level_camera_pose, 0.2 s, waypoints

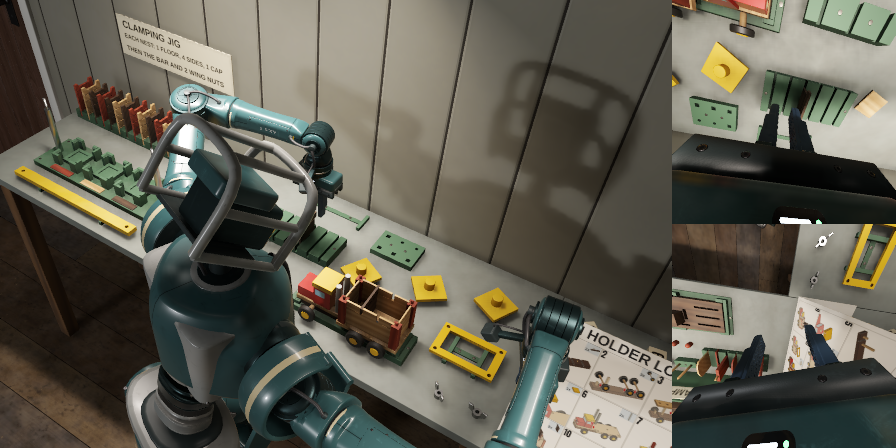R 358 939 588, 1 100 1, 18 -1 98, 56. L -6 1022 1142, 1 100 -1, -85 1 53, 15. Base. Camera 1983, 3 68 73, 100 -4 0
R590735397501600501518499598056 L499755535501600499415501553015 B500500500

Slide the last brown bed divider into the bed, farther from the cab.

L494761545500600500415500553015
